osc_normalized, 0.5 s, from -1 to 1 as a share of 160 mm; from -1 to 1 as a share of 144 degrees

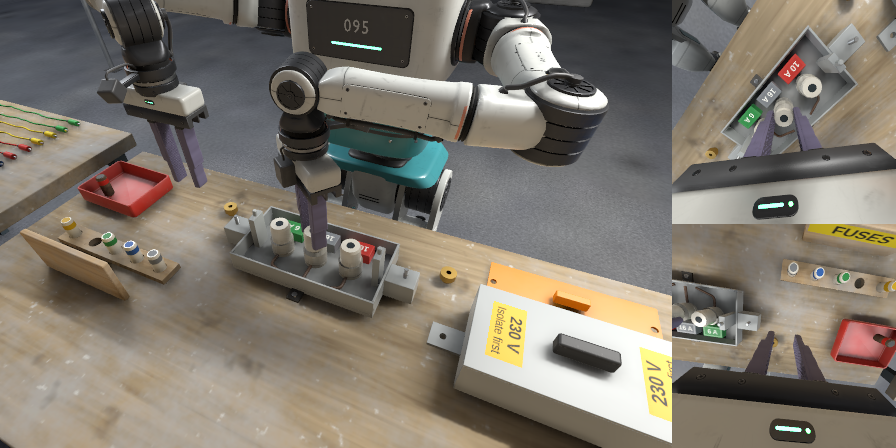R 433 -201 128, 0 0 -100, 5 -100 0, 36. L 423 49 77, 0 0 -100, 60 80 0, 34. Base. Camera 807 294 521, -65 -34 -68, -45 89 -2

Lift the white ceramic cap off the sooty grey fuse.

[0.000, 0.000, 0.000, 0.000, 0.000, 0.000, 0.43, 0.001, -0.002, 0.003, -0.001, 0.000, 0.410, 0.62, 0.000, 0.000, 0.000]
